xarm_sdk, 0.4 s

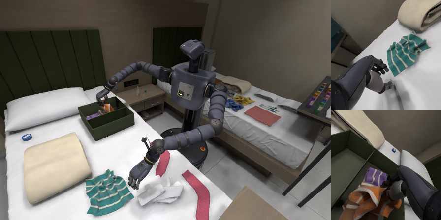R 471 -556 712, 7 -2 -100, 96 -27 7, 0, tips 4 34 123, 21 44 123, 4 52 128, -13 49 123, -27 49 110. L 747 134 687, 3 0 -100, -97 25 -3, 31, tips 15 -24 125, 21 -70 125, 4 -70 125, -12 -71 121, -27 -73 109. Base. Camera 1055 478 1437, -68 -47 -56, -60 79 7
right.set_servo_cartesian([471.2, -555.9, 712.1, 175.9, -0.1, 74.2])
right.set_gripper_position(0)
right.move_thumb(4.4, 33.9, 123.2)
right.move_index(20.9, 44.2, 123.5)
right.move_middle(3.7, 52.3, 127.8)
right.move_ring(-13.1, 49.4, 122.9)
right.move_little(-27.2, 49.3, 109.6)
left.set_servo_cartesian([746.8, 133.9, 686.9, -178.1, 0.3, -104.5])
left.set_gripper_position(276)
left.move_thumb(15.2, -23.9, 124.7)
left.move_index(21.2, -70.3, 125.1)
left.move_middle(4.1, -69.9, 125.1)
left.move_ring(-12.5, -71.1, 121.3)
left.move_little(-27.2, -72.6, 108.8)
base.move(0.0, 0.0, 0.0)

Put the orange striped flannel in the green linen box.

right.set_servo_cartesian([509.8, -564.5, 706.1, 174.4, 1.6, 71.5])
right.move_thumb(20.2, 76.6, 101.4)
right.move_index(18.2, 24.9, 112.5)
right.move_middle(5.2, 35.2, 118.7)
right.move_ring(-12.5, 47.6, 121.8)
right.move_little(-27.1, 49.3, 109.6)
left.set_servo_cartesian([746.8, 133.9, 686.8, -178.1, 0.3, -104.5])
left.move_thumb(15.3, -23.6, 124.7)
left.move_index(21.3, -70.4, 125.1)
left.move_middle(4.1, -69.8, 125.2)
left.move_little(-27.1, -72.4, 108.8)
base.move(0.1, 0.0, 0.0)
